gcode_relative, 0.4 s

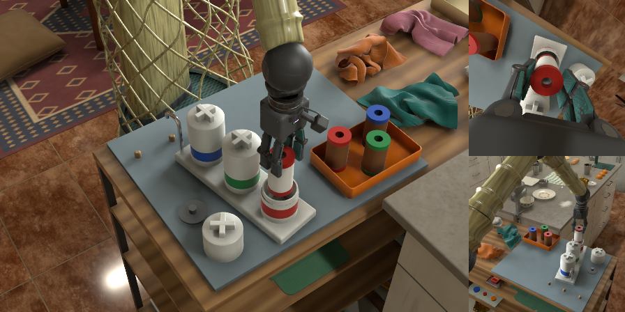R 799 -588 1006, -1 0 -100, -16 -99 0, 50. Camera 1242 -1319 1940, -41 53 -74, 81 59 -2

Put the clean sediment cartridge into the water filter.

G91 G1 X0.4 Y-0.5 Z-15.8 A0.0 B0.0 C0.0 S44.3
